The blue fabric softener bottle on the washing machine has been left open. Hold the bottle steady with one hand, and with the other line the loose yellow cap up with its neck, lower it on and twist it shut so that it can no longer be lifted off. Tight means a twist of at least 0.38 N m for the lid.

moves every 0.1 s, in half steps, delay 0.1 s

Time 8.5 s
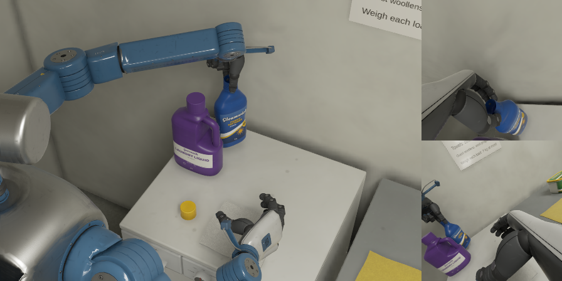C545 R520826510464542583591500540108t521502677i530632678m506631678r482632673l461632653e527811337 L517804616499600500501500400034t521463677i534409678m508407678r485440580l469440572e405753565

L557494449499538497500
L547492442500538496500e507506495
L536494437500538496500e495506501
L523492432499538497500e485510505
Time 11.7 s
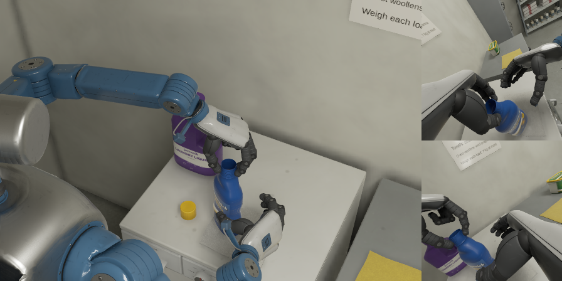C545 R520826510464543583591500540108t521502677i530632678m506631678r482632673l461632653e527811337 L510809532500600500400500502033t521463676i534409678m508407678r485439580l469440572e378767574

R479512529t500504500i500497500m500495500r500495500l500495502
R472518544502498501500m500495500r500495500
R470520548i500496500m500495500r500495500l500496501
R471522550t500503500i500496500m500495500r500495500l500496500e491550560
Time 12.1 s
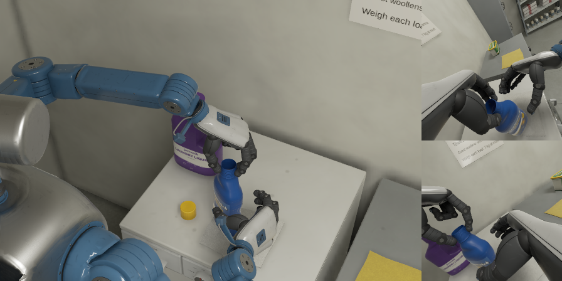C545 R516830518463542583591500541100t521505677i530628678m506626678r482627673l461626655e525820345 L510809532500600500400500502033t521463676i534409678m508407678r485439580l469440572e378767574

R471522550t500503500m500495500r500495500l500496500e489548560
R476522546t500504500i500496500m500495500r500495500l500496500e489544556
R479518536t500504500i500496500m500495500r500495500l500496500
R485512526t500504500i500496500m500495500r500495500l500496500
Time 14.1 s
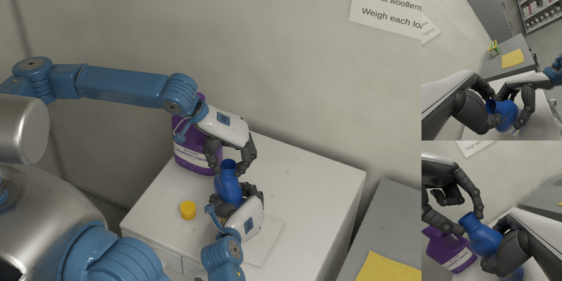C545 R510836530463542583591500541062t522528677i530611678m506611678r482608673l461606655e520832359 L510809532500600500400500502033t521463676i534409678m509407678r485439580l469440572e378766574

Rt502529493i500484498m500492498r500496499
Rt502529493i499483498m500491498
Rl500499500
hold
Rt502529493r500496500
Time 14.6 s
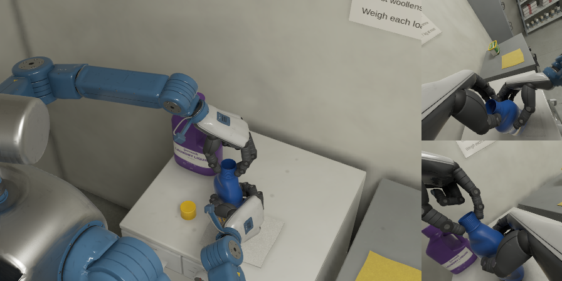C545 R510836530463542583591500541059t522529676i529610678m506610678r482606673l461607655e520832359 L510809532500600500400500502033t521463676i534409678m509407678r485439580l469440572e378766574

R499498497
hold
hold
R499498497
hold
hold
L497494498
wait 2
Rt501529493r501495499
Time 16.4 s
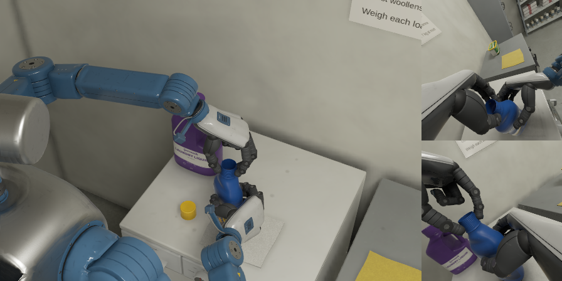C545 R510836530463542583591500541059t522529676i529610678m506610678r482606673l461607655e520832358 L511809532500600500400500502034t521463677i534409678m509407678r485439580l469440572e379766574

Lm500499500
hold
L497500501t500501500i500499500m500499500r499500500l501500500
Lt500502500i500498500m500498500
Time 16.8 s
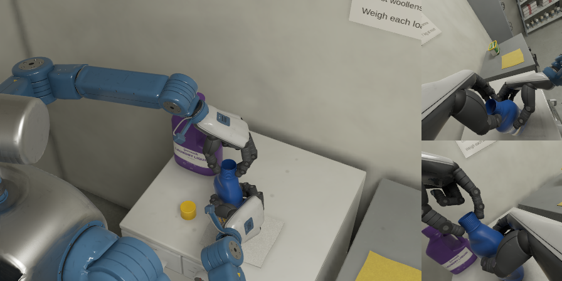C545 R510836530463542583591500541059t522529676i529610678m506610678r482606673l461607655e520832358 L510809532500600500400500502038t522465677i534407678m509404678r486440580l468440572e378767574

Lt500506500i500492500m500493500r499501502l502502503
Lt500508500i499488500m500491500r500504505l501501504
Lt500509500i499487500m500490500r500502508l501502507
Lt500509500i500490500m500491500r500501505l501501504
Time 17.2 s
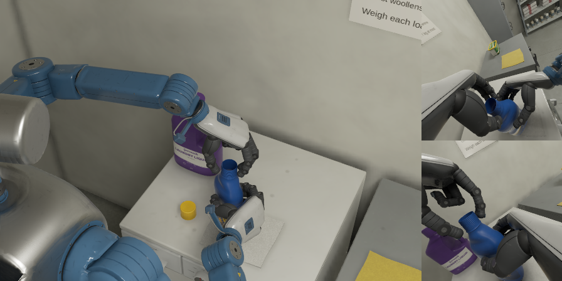C545 R510836530463541583591500541059t522529676i529610678m506610678r482606673l461607655e520832358 L510810532500600500400500502055t521472677i534396678m509396678r486443584l469442576e378767574

Lt500510500i500491500m500491500r500500503l500500502
Lt500511500i500491500m500490499r500500503l500500502
Li500492500m500492499r500500503
Lr500500503l501500502
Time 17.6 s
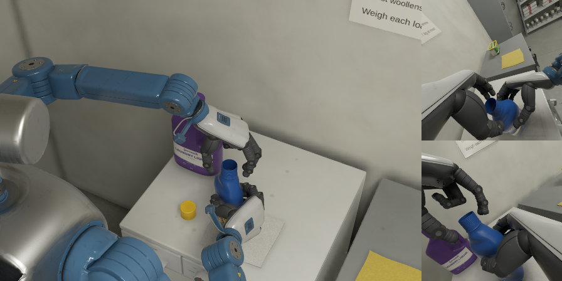C545 R510836530463541583591500541059t522529676i529610678m506610678r482606673l461607655e520832358 L510810532500600500400500502080t521485677i534383678m509383678r486443589l469443580e378767574

Lt500501500r500500503l501500502
Lr500500503
Ll500501502
L497494498
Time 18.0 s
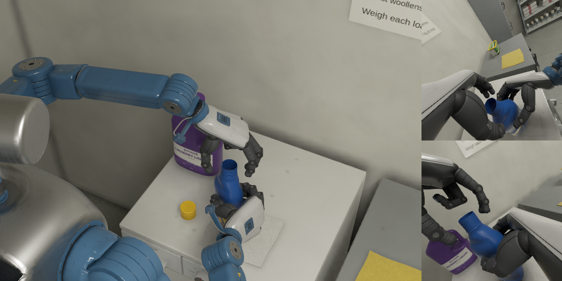C545 R510836530463541583591500541059t522529676i529610678m506610678r482606673l461607655e520832358 L510810532500600500400500502085t521487677i534380678m509380678r486443593l469443583e378767574

L497488498
L497478498l501501501
L496456500500498500500
L493438500500494500500
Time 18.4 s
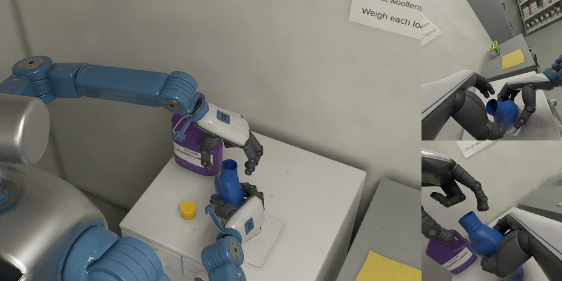C545 R510836530463541583591500541059t522529676i529610678m506610678r482606673l461607655e520832358 L510805532500600500400500501085t521487677i534380678m509380678r486443594l470445585e379765575

L475434507500482500500
L454444513500470500500
L434466520500464500500
L423486523500462500500e449486512
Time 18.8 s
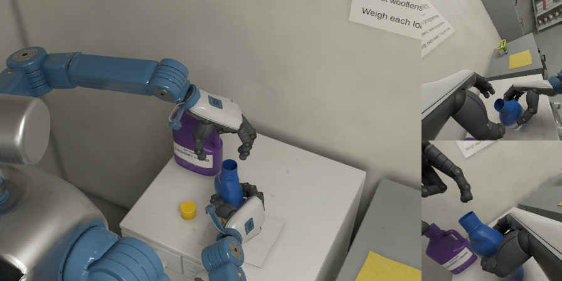C545 R510836530463541583591500541059t522529676i529610678m506610678r482606673l461607655e520832358 L505795534501600500401501486085t521487677i534380678m509380678r486443594l470445585e376760576

L419500525501462503500e441490515
L419508525501462503500
L423524523500462504500
L431540520500462504500
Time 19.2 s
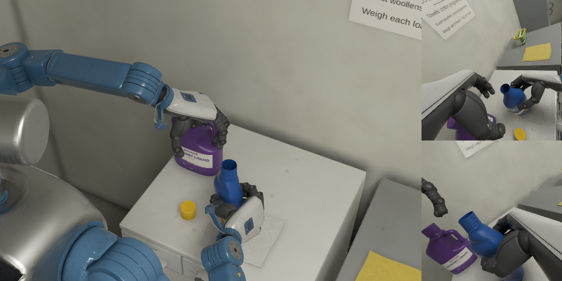C545 R510836530463541583591500541059t522529676i529610678m506610678r482606673l461607655e521832358 L489795539502600500408502460085t521487677i534380678m509380678r486443594l470445585e364758579

Rt500529493i500484497m501492499 L447558516500464504500
L462570510501464503500
L476580505501462503500
R498498499 L486584501501462503500e524546486
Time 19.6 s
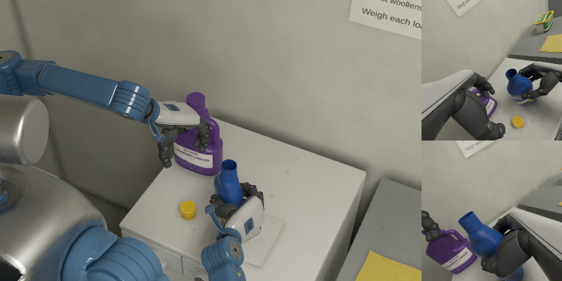C545 R510836530463542583591500541059t522529676i530610678m506610678r483606673l461607655e521832358 L479809543501600499425501434085t521487677i534380678m509380678r486443594l470445585e357767578

L495586497501462503500e534544485
L499586497501462503500
L502590497501468503500
L502594497503478502500
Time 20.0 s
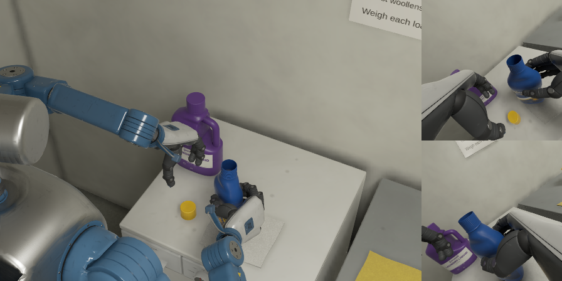C545 R510836530463542583591500541059t522529676i530610678m506610678r483606673l461607655e521832358 L478825543501600499442500418085t521487677i534380678m509380678r486443594l470445585e362774576

L501594494503488502500e510550483
L501588494e502542485
L500568496e498532487
L499548497e496526491
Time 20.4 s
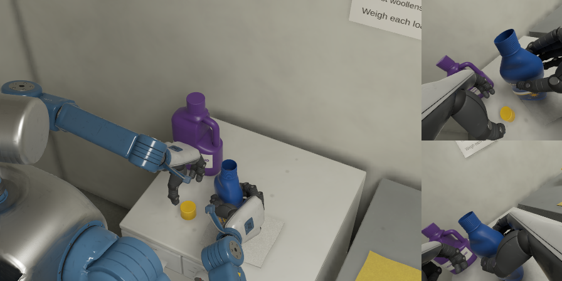C545 R510836530463542583591500541059t522529676i530610678m506610678r483606673l461607655e521831358 L479845542499600500449500414085t521487677i534380678m509380678r486443594l470445585e365786571

L499524497e498512496
hold
hold
hold
hold
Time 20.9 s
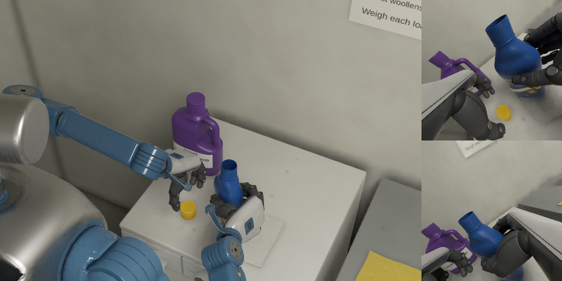C545 R510836530463542583591500541059t522529676i530610678m506610678r483606673l461607655e521832358 L480848542500600500449500414085t521487677i534380678m509380678r486443594l470445585e364788571

hold
L498500499
hold
hold
L497498501
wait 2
L500516500t500497500i500503500m500503500
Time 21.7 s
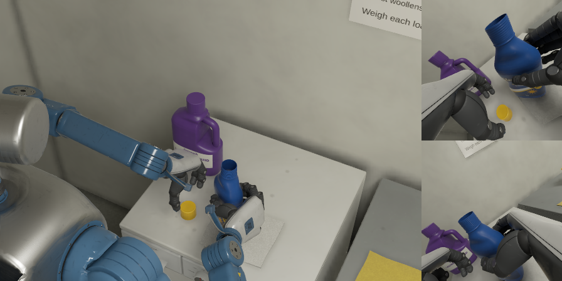C545 R510836530463542583591500541059t522529676i530610678m506610678r483606673l461607655e521832358 L480848542500600500449500414085t521487677i534380678m509380678r486443594l470445585e364788571

L499534502498500499500t500495500i500505500m500505500
L499552502t500495500
L498556503t500496500i500505500m500505500e492524491
L499556502501500498500t500496500i500505500m500505500e493522492
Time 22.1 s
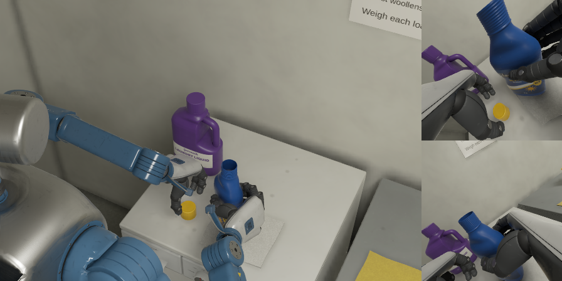C545 R510836530463542583591500541059t522529676i530610678m506610678r483606673l461607655e521832358 L480858543499600499448499414074t521482677i534386678m509386678r486443594l470445585e363793569

L497544501t500496500i500505500m500505500e496520491
L498534499t500496500i500505500m500505500e495518493
L497520498t500496500i500506500m500505500e496512495
L498508499t500496500i500506500m500505500e498504499
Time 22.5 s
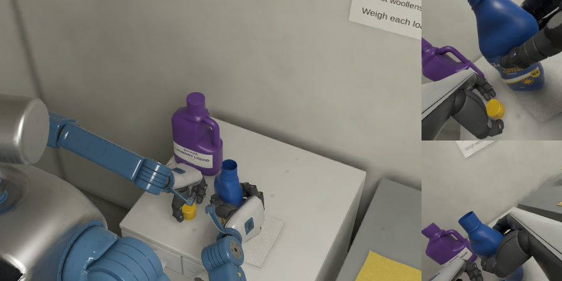C545 R510836530463542583591500541059t522529676i530610678m506610678r483606673l461607655e521832358 L480866543500600500448500414062t521477677i534393678m509393678r486443594l470445585e363796567

Lt500496500i500506500m500505500
Lt500496500i500506500m500504500
Lt500496500i500506500m500504500
Lt500495500i500506500m500504500
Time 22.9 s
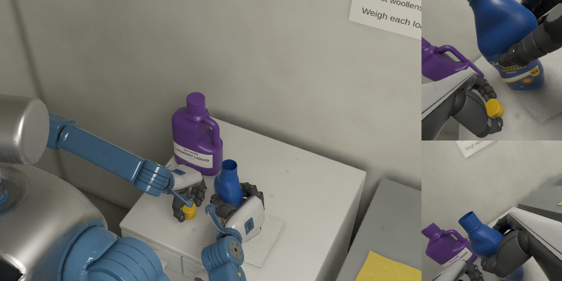C545 R510836530463542583591500541059t522529676i530610678m506610678r483606673l461607655e521832358 L480866543500600500448500414051t522472677i534401678m509399678r486443594l470445585e363796567

Lt500495500i500506500m500504500
Lt500495500i500506500m500504500
Lt499500500i500501500m500504501
Lm500505500
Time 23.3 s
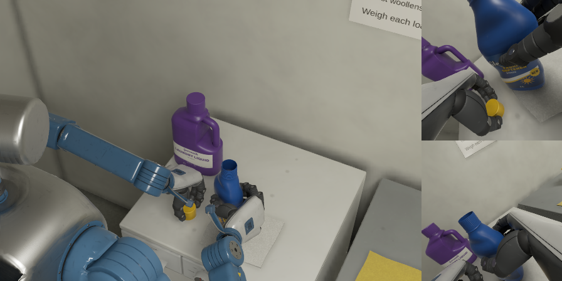C545 R510836530463542583591500541059t522529676i530610678m506610678r483606673l461607655e521832358 L480866543500600500448500414044t521469677i534405679m509403678r486443594l470445585e363796568

Lt501492499i499505499m500502499
Lt502480496i499511497m500505497r500499496l500499497
Lt502473494i499513497m500508497r500500496l501499496
Lt502477495r500500496l501499496
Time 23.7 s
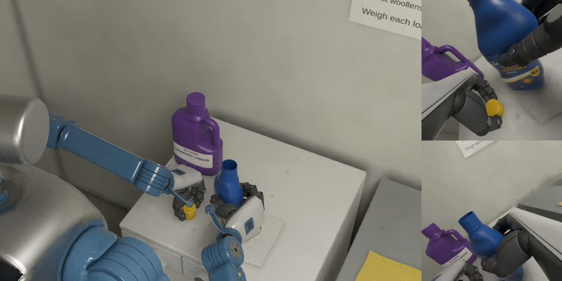C545 R510836530463542583591500541059t522529676i530610678m506610678r483606673l461607655e521832358 L480866543500600500448500414040t521467677i534407678m509404678r486442590l470444582e363796568

Lt502477495i498513497m499509497r500500496l501499496
Lm499510496r500500496
Lt503476494i497514496r500499496l500499497
L498496499t503475494r500499496l500499497
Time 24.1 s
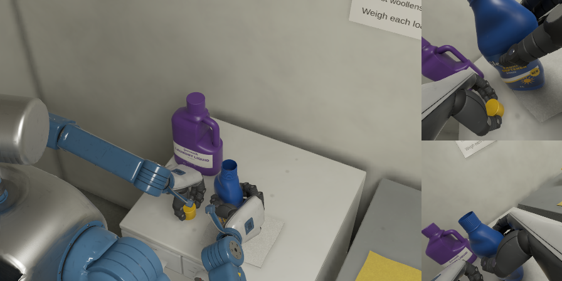C545 R510836530463542583591500541059t522529676i530610678m506610678r483606673l461607655e521832358 L480866543500600500448500414040t521467677i534407679m509405677r486442586l470443577e363796568

L498478499500494500500
L498454499500488500500t504474494i498515496m500511497r500499496l500499497
Rt501529493 L499428497500476500500t504472493i498516495m500511496l500499497
L502414497500468500500t504469492i498517495m500513496r499499497e547482499
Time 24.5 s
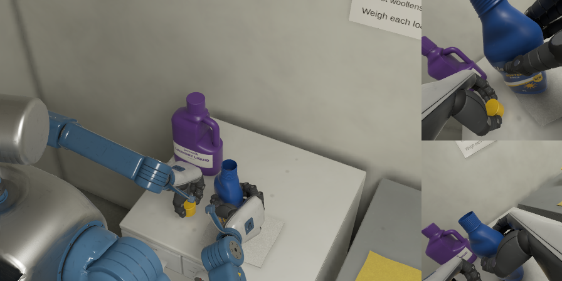C545 R510836530463542583591500541059t522529676i530610678m506610678r483606673l461607655e521832358 L480858543501600500456500410040t521467677i534407679m509405677r486441581l469441573e365795568

L506408497500462500500r499498498e559480497
L509406496501462503500e569474496
L509408492500462504500r500498499e579444503
L511408493501462503500e583408513
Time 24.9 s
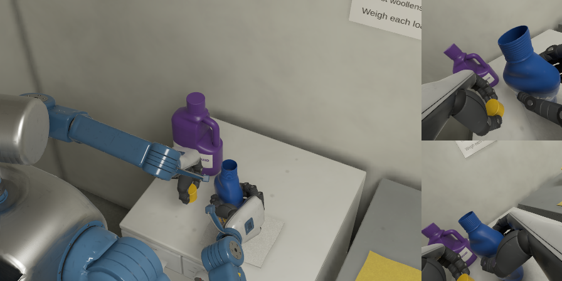C545 R510836530463542583591500541059t522529676i530610678m506610678r483606673l461607655e521832358 L482840542502600499482499402040t521467677i534407678m509405678r486439579l469441572e377789568

L512414495501464503500e574392515
L509422496501470503500e566380513
L507424495500470504500e560360511
L507416495500466504500e564346502
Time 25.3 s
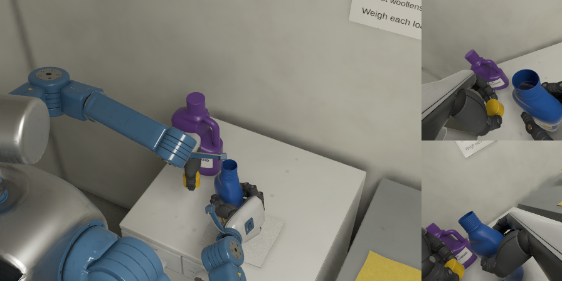C545 R510836530463542583591500541059t522529676i530610678m506610678r483606673l461607655e521832358 L485824541502600500506500400040t521467677i534407678m509405678r486439579l469441572e390765571

Re504500505 L510406494498464503500e561344491
L513404494499462502500e552352481
L516404493499462502500e552360470
L517406491498462503500e549376463
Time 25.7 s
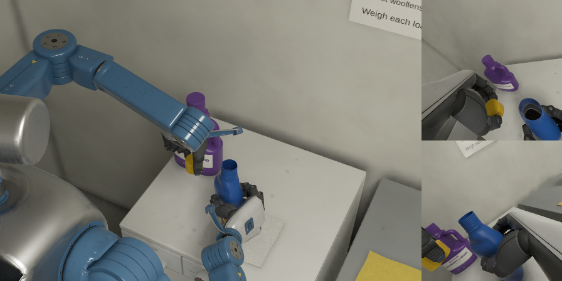C545 R510836530463542583591500541059t522529676i530610678m506610678r483606673l461607655e521832358 L488806540502600501532500405040t521467677i534407678m509405678r486439579l469441572e401735568

L522406490498462503500e549382454
L528410488499462502500e551392446
L538422482499462502500e555410439
L555448476499462502500e572440431
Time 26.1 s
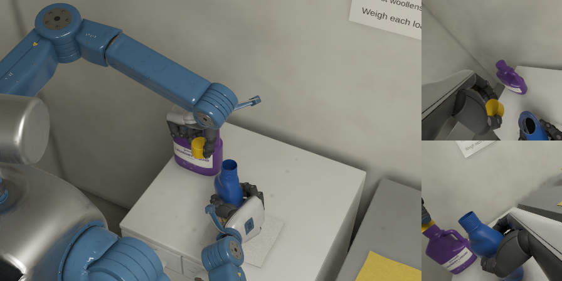C545 R510836530463542583591500541059t522529676i530610678m506610678r483606673l461607655e521832358 L494789538501600501557500418040t521467677i534407678m509405678r486439579l469441572e410713558

L564480472499464502500e579474430
L561512475500468500500e576506440
L548528481501472498500e562520452
L529530489499480497500e543524469
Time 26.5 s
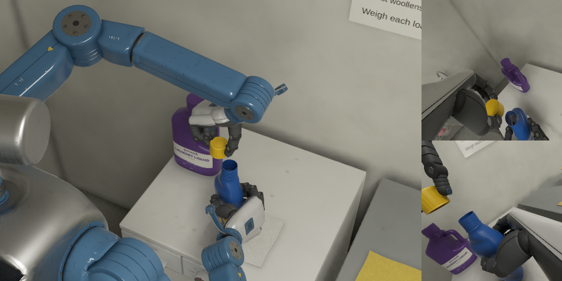C545 R510836530463542583591500541059t522529676i530610678m506610678r483606673l461607655e521832358 L505788533499600500573501432040t521467677i534407678m509405678r486439579l469441572e422710547

L513520494499488497500t505468491
L502510497
hold
L497498498501500498500
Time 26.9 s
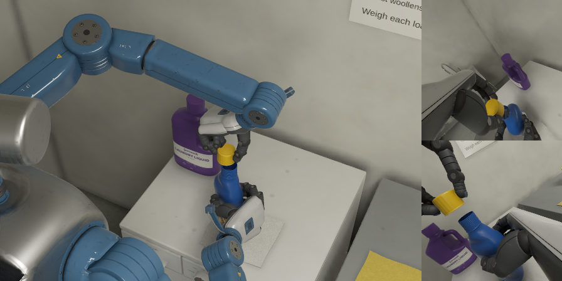C545 R510836530463542583591500541059t522529676i530610678m506610678r483606673l461607655e521832359 L509792532500600500579500438039t522467677i535407679m509405678r486439579l469441572e428713543

hold
hold
L497498501498500499500
L498502503496500500500
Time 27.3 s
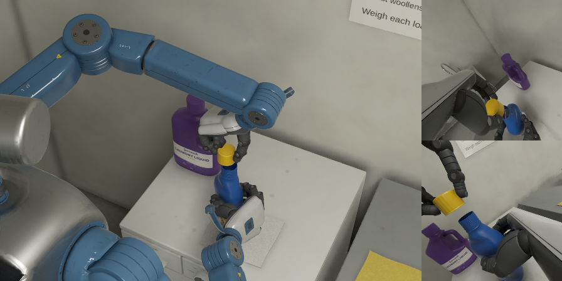C545 R510836530463542583591500541059t522529676i530610678m506610678r483606673l461607655e521832358 L509792532500600500579500438039t522467677i535407679m509405678r486439579l469441572e427713543

L500506507494500499500
L501506510494500499500i497518494m499513495
L501506510494500499500
L500504507493500500500
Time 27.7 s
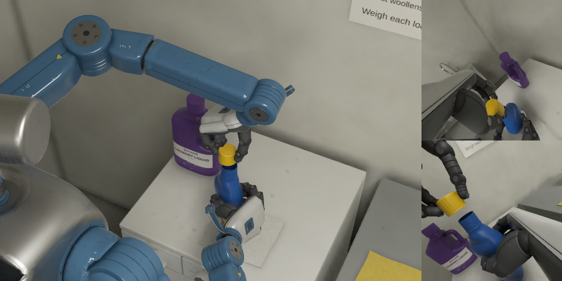C545 R510836530463542583591500541059t522529676i530610678m506610678r483606673l461607655e521832358 L510794533500600496579497439039t522467677i534407678m509405678r486439579l469441572e427715544

L500506507493500500500
L500506507492500498500
L499508511488500498500
L495506513481500496500
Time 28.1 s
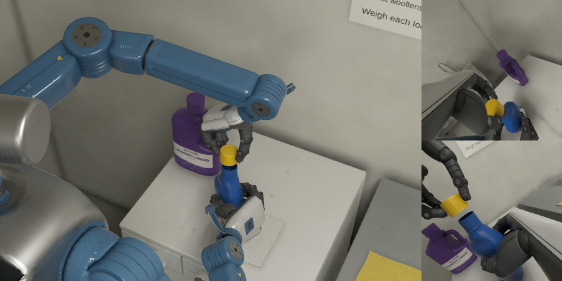C545 R510836530463542583591500541059t522529676i530610678m506610678r483606673l461607655e521832358 L511796535500599489579493439039t522467677i534407678m508405677r486439579l469441572e426718546

L495506513479500497500
L495506509483500497500
L496508502491500500500
L497508498t503469492
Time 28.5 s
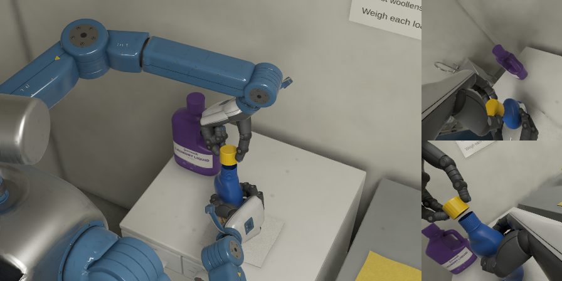C545 R510836530463542583591500541059t522529676i530610678m506610678r483606673l461607655e521832358 L510797537502597477579485440039t522467677i534407678m508405677r486439579l469441572e424721549

L497508494
L498506492
L497502489
L498500487
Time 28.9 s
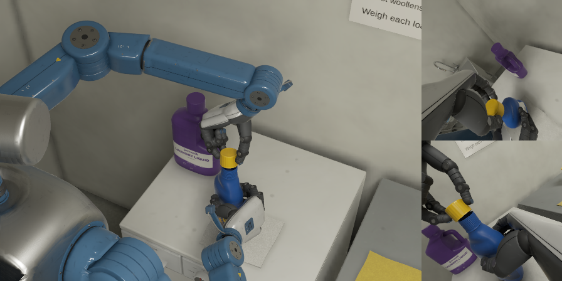C545 R510836530463542583591500541059t522529676i530610678m506610678r483606673l461607655e521832358 L510799535501597477579485440039t522467677i534407678m508405677r486439579l469441572e424723549

L497500485512500500500
L498502483524500502500e526484471
L499504481532500504500e535488463
L500506479533500503500e537498464
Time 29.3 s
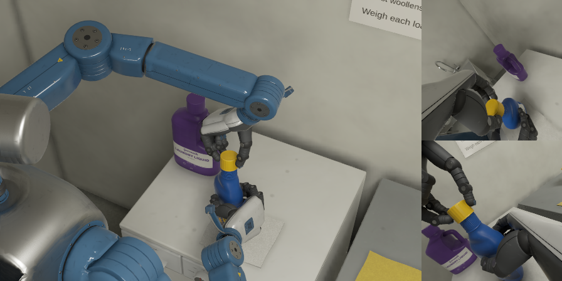C545 R510836530463542583591500541059t522529676i530610678m506610678r483606673l461607655e521832358 L511800533500600491579494439039t522467677i534407678m508405677r486439579l469441572e428720545

L497508485530500503500e532504468
L496508495
L496508502506500501500
L495510504
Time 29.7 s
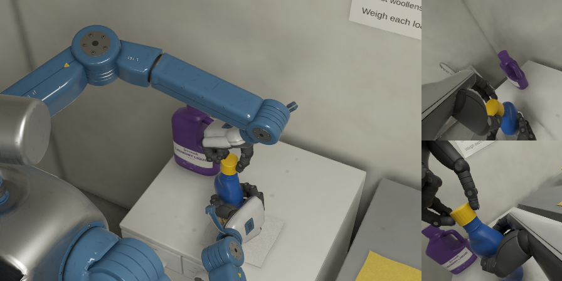C545 R510836530463541583591500541059t522529676i530610678m506610678r483606673l461607655e520832358 L511802532499600504579504439039t522467677i534407678m508405677r486439579l469441572e431720542

L495510501
L496508500
L498508499
L497510498e507524500
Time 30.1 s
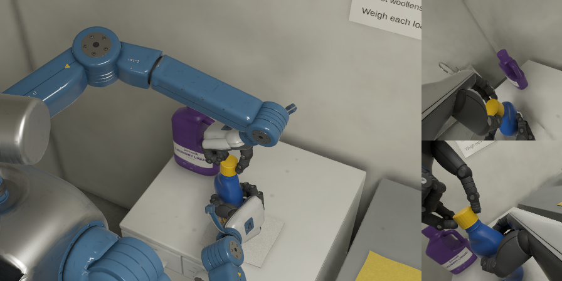C545 R510836530463542583591500541059t522529676i530610678m506610678r483606673l461607655e521832359 L511805533499600504579504439039t522467677i534407678m508405677r486439579l469441572e431722542

L497510498
L496510500
L496510500
L496510500
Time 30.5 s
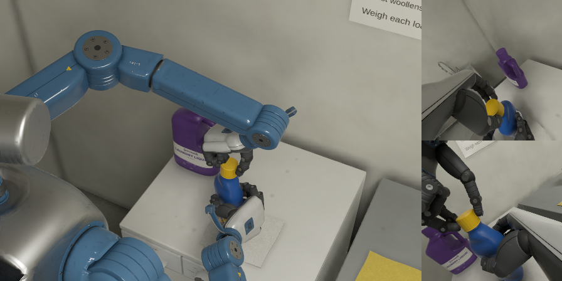C545 R510836530463542583591500541059t522529676i530610678m506610678r483606673l461607655e521832359 L511807533499600504579504439039t522467677i534407678m508405677r486439579l469441572e431724542

L497498498
hold
R498498499
hold
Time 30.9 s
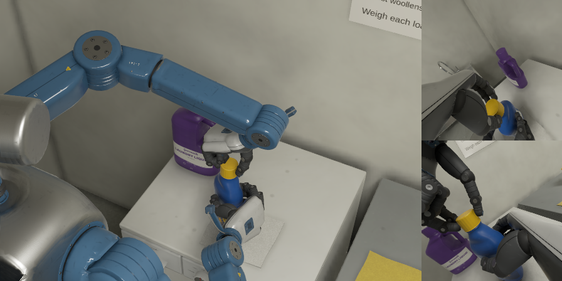C545 R510836530463542583591500541059t522529676i530610678m506610678r483606673l461607655e521832359 L511807533499600504579503439039t522467677i534407678m508405677r486439579l469441572e431725543

hold
hold
L496500500500528500500e491508511
L496500500500558500500t502469492i497518495m500512496e475506527
L495500501500586500500e458514545
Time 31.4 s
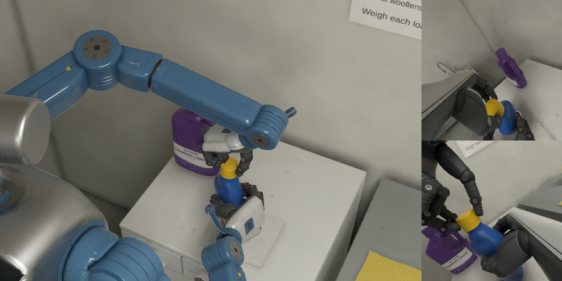C545 R510836530463542583591500541059t522529676i530610678m506610678r483606673l461607655e520832359 L511807533499600504571503429039t522467677i534407678m508405677r486439579l469441572e428725546

L495500501500604500500e437522561
L495500501500614500500e422518568
L495500501498616499500
L496500500498614499500e398482566
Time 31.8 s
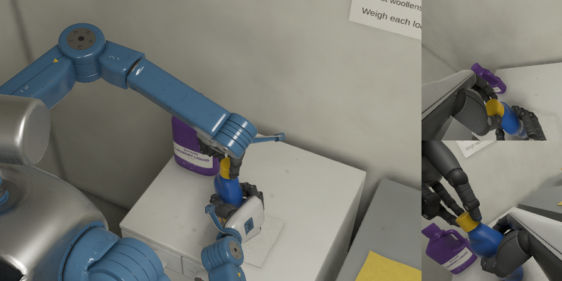C545 R510836530463542583591500541059t522529676i530610678m506610678r483606673l461607655e520832359 L511807533500600502505502400039t522467677i534407678m509405677r486439579l469441572e413727559

L496500500499614497500
L496500500498608496500e387500560
L495498501498600496500
L495498501496590495500e407516541
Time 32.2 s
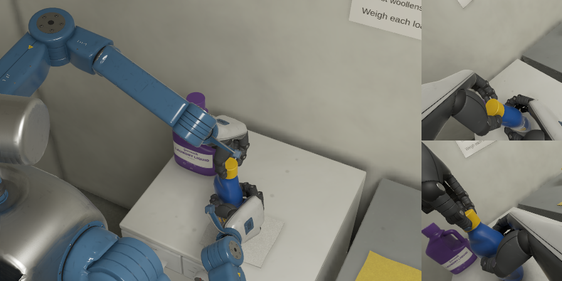C545 R510836530463542583591500541059t522529676i530610678m506610678r483606673l461607655e520832359 L511807533500600500433500426039t522467677i534407678m509405677r486439579l469441572e393724570

L496498502496580495500
L495498501496572495500
L495500501496566495500e450518520
L496498502496562495500
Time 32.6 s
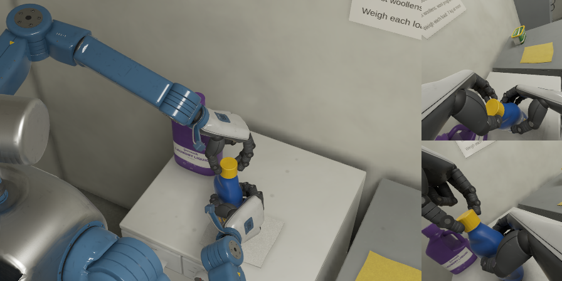C545 R510836531463542583591500541059t522529676i530610678m506610678r483606673l461607655e521832359 L511807533499600499405499468039t522467677i534407678m509405677r486439579l469441572e383726574

L496498502497556498500
L499498502497554498500
L499498502498554496500
L497498501498556496500e502542504
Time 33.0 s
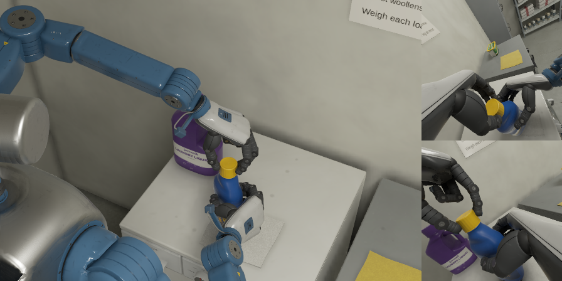C545 R510836531463542583591500541059t522529676i530610678m506610678r483606673l461607655e520832359 L511807533499600498400499509040t522467677i534407678m509405677r486439579l469441572e379729576

L497498501497556498500e512538500
L497498501496556500500
L498498499497556501500
L497498501498562499500
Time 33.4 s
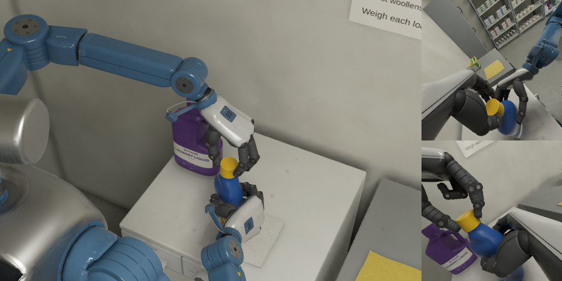C545 R510836531463542583591500541059t522529676i530610678m506610678r483606673l461607655e521832359 L511807533498600497414500552039t522467677i534407679m509405678r486439579l469441572e382740576

L498498499498572499500e560554479
L498498499497578501500
L500498500499586502500
L499500497498594503500e618518443
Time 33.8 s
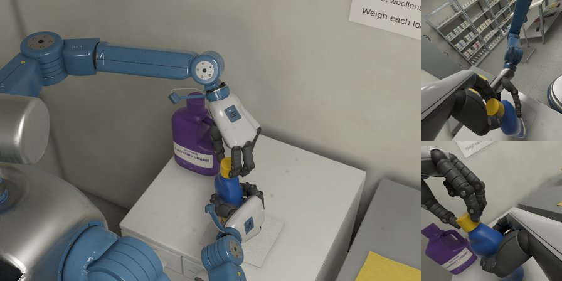C545 R510836531463542583591500541059t522529676i530610678m506610678r483606673l461607655e521832359 L511807533498600497445501583040t522467677i534407679m509405678r486439579l469441572e391747572

L499500497498602503500
L499498497501606503500e634488418
L498500496501604503500e623468414
L498498496502594504500e610456416
